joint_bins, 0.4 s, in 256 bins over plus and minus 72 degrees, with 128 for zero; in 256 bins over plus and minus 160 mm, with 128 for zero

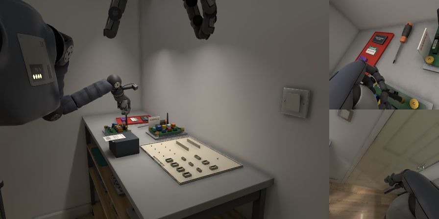R joints 118 73 -77 132 91 -95 58, 399 -270 454, 0 0 -100, 100 0 0, 96, tips 15 -12 123, 21 106 124, 4 106 125, -13 107 122, -28 104 102. L joints -26 30 52 114 16 -87 44, 252 643 116, 0 -1 -100, -24 -97 1, 0, tips 17 -36 106, 20 -54 108, 7 -45 63, -10 -43 56, -22 -42 51. Torso joints 820. Base. Camera 390 -574 414, 6 97 -21, 100 -6 0

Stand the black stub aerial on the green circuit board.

128 128 128 128 128 128 128 255 128 128 128 128 128 128 128 128 128 128 128 128 128 128 128 127 128 129 128 128 129 128 0 128 128 128 128 128 128 128 128 128 128 128 128 128 128 128 128 128 128 128
